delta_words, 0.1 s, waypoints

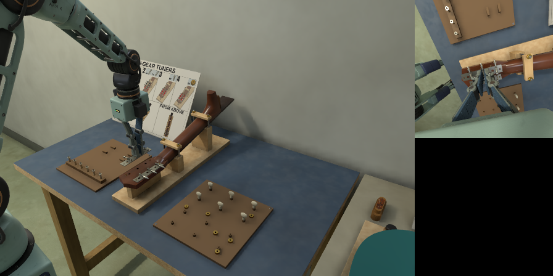R -228 530 863, 0 100 1, 59 -1 81, 5. Base. Camera 672, -1 50 87, 100 2 0

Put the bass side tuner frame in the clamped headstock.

R down 4 tipaway 0 close 5 B500500500
